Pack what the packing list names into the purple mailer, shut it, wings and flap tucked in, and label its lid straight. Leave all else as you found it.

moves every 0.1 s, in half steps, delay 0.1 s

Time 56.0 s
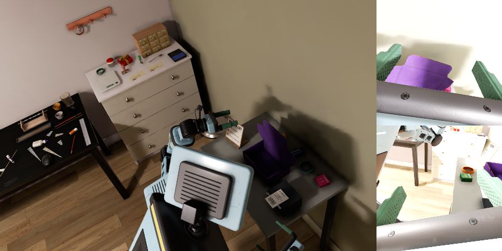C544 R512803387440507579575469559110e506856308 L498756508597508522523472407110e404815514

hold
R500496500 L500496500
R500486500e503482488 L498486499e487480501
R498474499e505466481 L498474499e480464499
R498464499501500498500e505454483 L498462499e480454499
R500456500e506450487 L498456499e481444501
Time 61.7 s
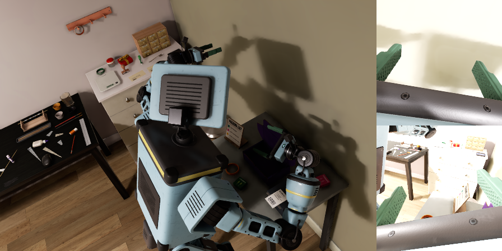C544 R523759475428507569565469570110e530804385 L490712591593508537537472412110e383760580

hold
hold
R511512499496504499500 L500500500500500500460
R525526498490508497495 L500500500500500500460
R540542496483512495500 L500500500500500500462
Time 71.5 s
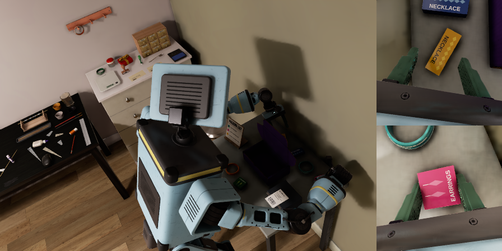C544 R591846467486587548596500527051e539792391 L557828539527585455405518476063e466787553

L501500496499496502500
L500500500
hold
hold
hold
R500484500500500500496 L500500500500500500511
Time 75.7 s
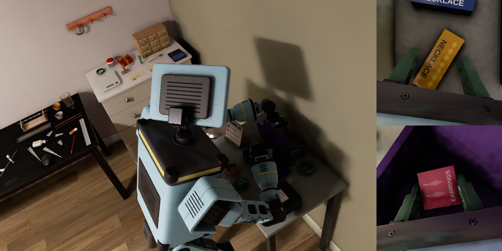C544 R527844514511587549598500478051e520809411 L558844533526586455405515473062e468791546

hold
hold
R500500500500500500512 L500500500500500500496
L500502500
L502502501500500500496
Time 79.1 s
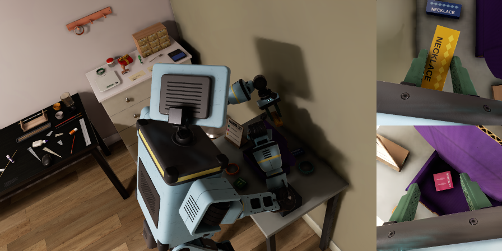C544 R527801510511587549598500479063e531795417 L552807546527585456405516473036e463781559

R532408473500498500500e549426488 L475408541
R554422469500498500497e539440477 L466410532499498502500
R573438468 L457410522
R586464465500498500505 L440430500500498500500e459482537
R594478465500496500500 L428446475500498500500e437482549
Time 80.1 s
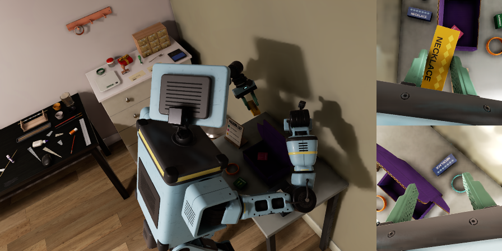C544 R565778494508587549599500483069e546774404 L524779541529586458407515467036e443772576

R584540471500486500505 L475552415495476505500
R562566477501482498500 L494562420495470505500
R537588485501476498506 L509566426495466505500
R510602492500474500500 L521566435495466505500
R492600500500474500507 L527564445495466505500
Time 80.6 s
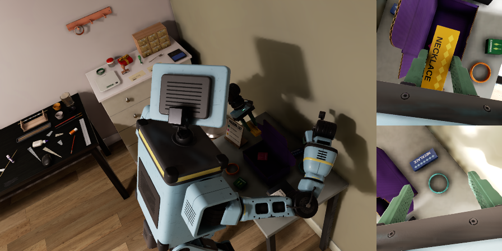C544 R585795487500587550600500500085e547775399 L519795517536585463419510443036e440783573

R482594504500476500500e481544501 L529558452497468503500e526570441
R478584505500478500500 L528552458498472501500e529610400
R479580503500480500508 L528554458497470503500e525622368
R479580503500480500500 L528562456497466505500e516608353
R481572503502482501500 L531564452497466505500e508584353
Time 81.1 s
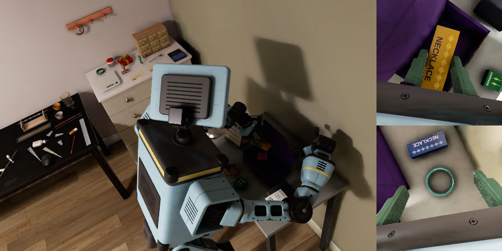C544 R580819488489587548598500522100e542786399 L527811505543586471439504421036e446806552

R485554502500486500500 L531564454497466505500e501564364
R494530500500492500500 L525554461499470504500e497542385
L516538471499480502500e496526420
L510522484499488502500e498512454
hold
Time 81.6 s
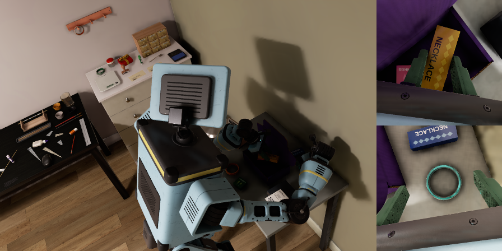C544 R577829488484586548595500531100e540790400 L533824494546587480461500408036e447821519

hold
hold
L501500498
hold
hold
hold
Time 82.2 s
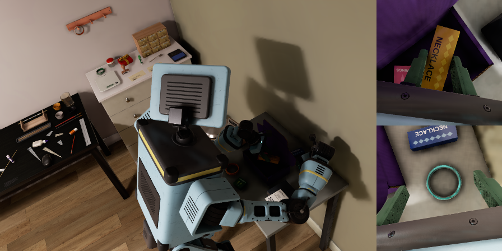C544 R578829488484587548595500530100e540789400 L534825494546587481462500408036e447822517

L501500498
hold
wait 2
R499514504 L501518496e489508480
R498528506500500500497 L500540492e475516460
R498544508 L500564492e464522449
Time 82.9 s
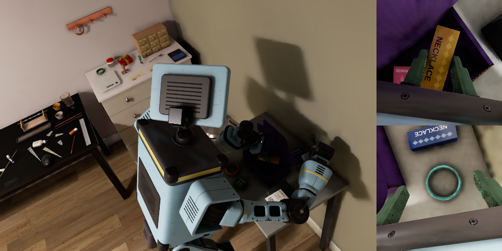C544 R578830489485587548595500530100e539790401 L534826493546587481462500408036e446822515

R498552508500500500495 L501574498e461520446
R498554506 L499568502e466516449
R498544506501500498496 L499550502e475510460
R499536502 L500532500e485506477
R500526500 L500514500
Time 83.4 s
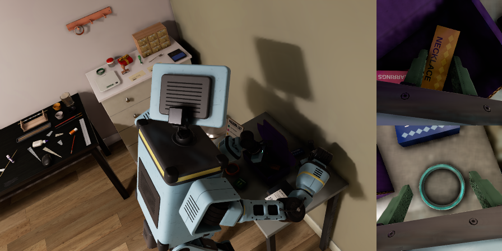C544 R577843490485587548595500530088e537793404 L534843492546587481462500408036e438826502

R500514500 L500508500
hold
hold
R500504500499500502496 L500508500500498500510
hold
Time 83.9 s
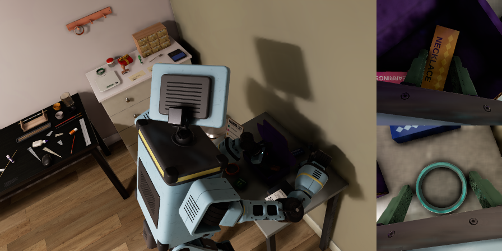C544 R577846490485587548595499530088e536794404 L534844492546587481461500408036e438827501

R500504500499500502496
hold
R496504499498498501496
hold
R496504499499500502496
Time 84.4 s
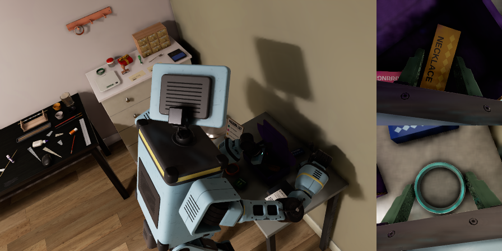C544 R578846490485587548595499530078e536794405 L534845492547587481462501407046e437827501

hold
R496504499499500502496
hold
R498504499499500502496
hold
R498504499498500501505
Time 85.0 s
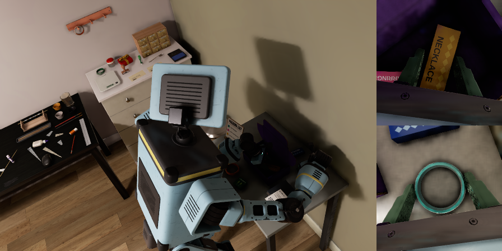C544 R577846490486586548595499530075e536794404 L534845492547587481462500407046e437827501

hold
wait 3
L499500502
hold
hold
hold
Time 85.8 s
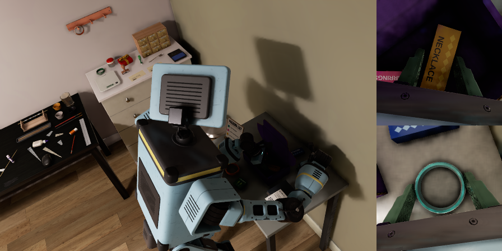C544 R577846490486587548595499530074e536794404 L534845492547587481462500407046e437827501

R498488499 L500484500
R498468499 L500464500
R503442495 L500438500
R507432483 L497422503498502499500
R517430461 L488414522496510499500e533486523
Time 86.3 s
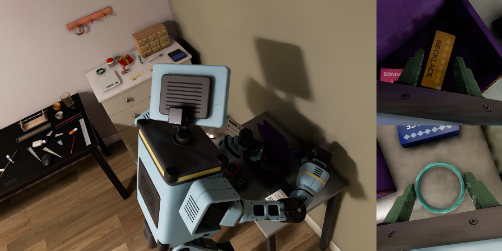C544 R578837489485587547595500530074e538792403 L534835493547586481462500408046e440826501

R524432442 L477418539497518497496e527488540
R527434429 L468430560495524495500e516492550
R521438423 L461444570491528494500e508494556
R496446422 L463448577492530492500e505490566
R466458427500502500500 L468452581492530492496e500482593
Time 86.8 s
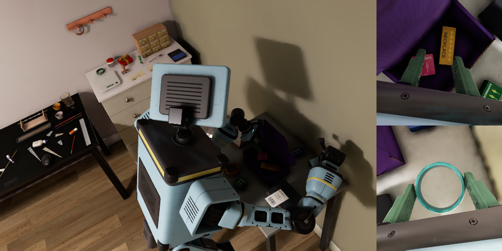C544 R583821474485587548595500530074e542787389 L527817505546583469447498415042e446823511

R435476441 L471454583492530492500e489474619
R413494460499502502500 L475458586492532492500e479462631
R400508479499504502500 L480460590490532491500e474450628
R398514495499508502500 L486464590490532491496e475442617
R403520515499512502500 L502476579492530492500e482440597
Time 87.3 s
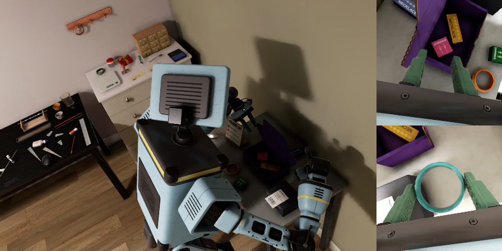C544 R562816460487587548596500527074e537790368 L519804531540576448422498437034e442815542

R410520536500518500500 L515490566491528494496e494442575
R424520560502524501500 L524502544493520494500e501454550
R440520577502530501500 L523510523497512497500e502470530
R455518590500532500500 L512508507e503486513
R465516594500534500500 Le499496502
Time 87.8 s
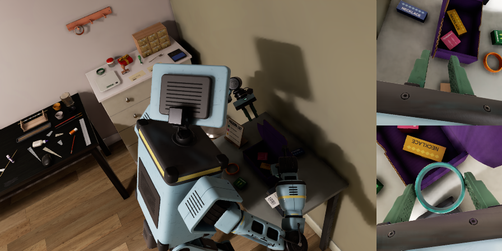C544 R541821474497587550600500505074e531799372 L524803543532571437411499454030e441801560

R472514590500532500500 L501502498
R477512579500528500500
R483510557500522500500
R489506534501514498500 L500500500
R496502515
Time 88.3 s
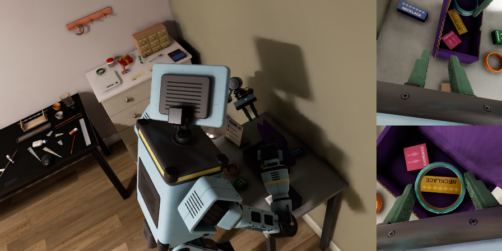C544 R534825495510587549598500480074e528805395 L524803543532571437412499453030e441801560

R499500504500502500500
hold
hold
R500516500
R499532502e486516496
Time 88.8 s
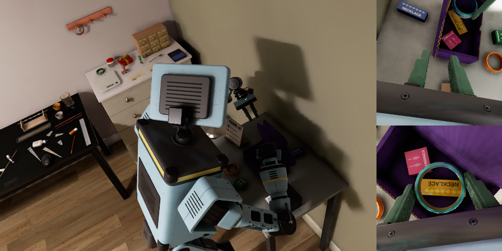C544 R534825496511586549598500478074e527806397 L524803543532571437412499453030e441800560

R500550500
R500558500
R500552500
R500538500
R499524498
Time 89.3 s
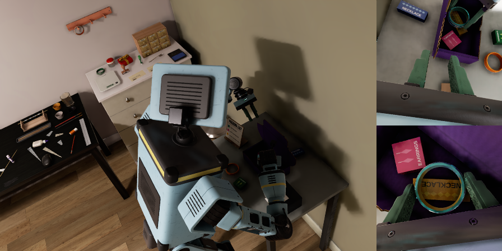C544 R534838496511587549598500478074e523810395 L524803543532571437412499453030e441801560

R501514498500500500511
hold
hold
hold
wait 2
R500484500
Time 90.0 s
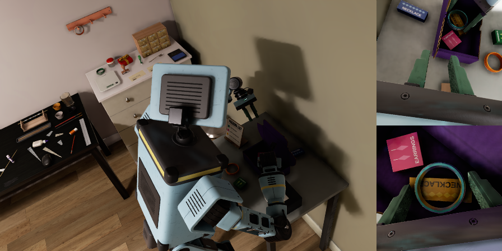C544 R534841496511587549598500478085e522811394 L524803543532571437412499453030e441801560

R499464502
R499438502
R497416503502496501489
R495402511504490501500
R491400516505484503484
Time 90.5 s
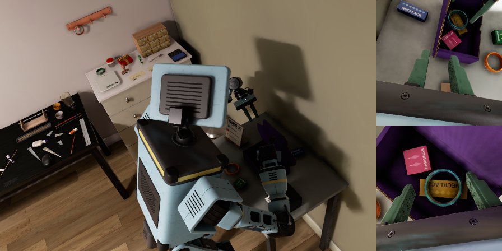C544 R534825496510586550598500480074e526807396 L524803543532571437412499453030e441801560

R489398520507480504500
R488398522509476505489
R492396523509476505500
R496396524509476506489e522456543
R503398526509476506500
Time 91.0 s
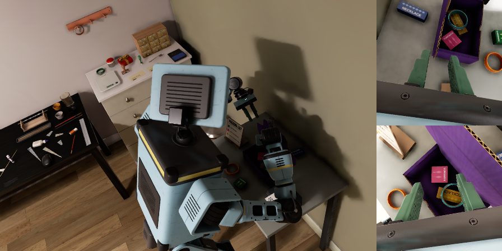C544 R531797502496582557600505501045e534796405 L524803543532571437412499453030e441801560

R511402528509476505488
R523404529509474505500
R536414528511474505484
R547446525511472505500
R555484519511470505485
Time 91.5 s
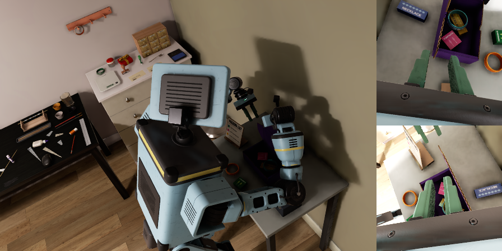C544 R537772509478576561596508526012e540781416 L524803543532571437412499453030e441801560

R556526509511474505500
R548552500510480503500
R533552499506486502500e492520498
R521532499504492501500
R508516500502496501500
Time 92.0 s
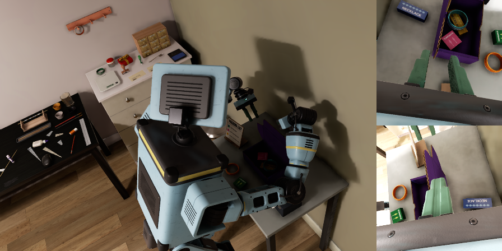C544 R549780511463571560589509545000e540780418 L524803543532571437412499453030e441801560

hold
hold
L509508488501502498500e499496504
L520516472501504496495e498496506
L528520456e508504492
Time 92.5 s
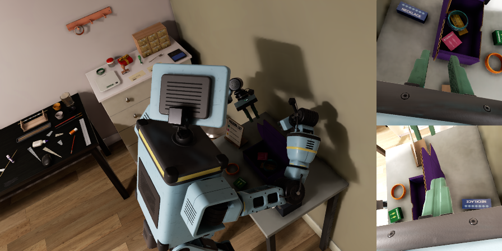C544 R550781511462570560588508546000e540780418 L525804542532571437411500454030e441800561

L532524442501502498492
R499508498 L534526435
R497522497501502498500 L532526436
R495526497 L524518450
R491522495503502497500 L517512469500500500493
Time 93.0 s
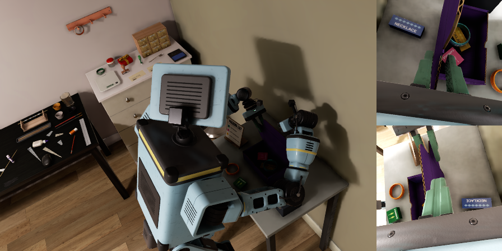C544 R549784511463571560589508545000e539782417 L533811526532571437410501456020e445803555

R483516493 L508506486
R476510489501500496500 L503502497500498500487
R469506483506500487500 L500500500
R461510481510500480500 L500500500500500500500
R460520479510500478500 L500500500
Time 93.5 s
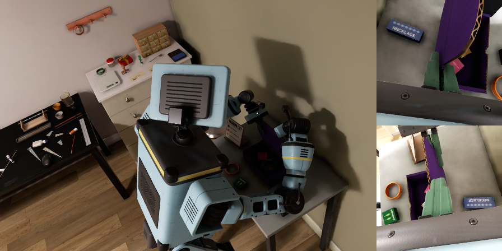C544 R543787508469571564590498544000e538788412 L535812523532571437411501455003e447804553

R463532482510500478500
R471546486511500476500
R480554490509498475500e472546464
R491552495508498479500
R500542500507500483500
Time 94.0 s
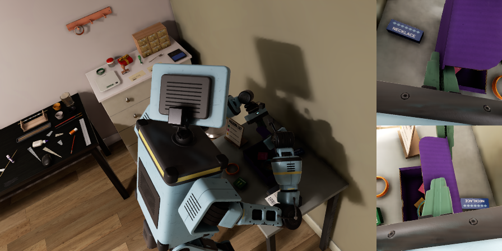C544 R535795504484568572587474543000e533799401 L535812523532571437410502456003e447804553

R502528501
hold
R500508500498500499500
hold
R500504500498500501500
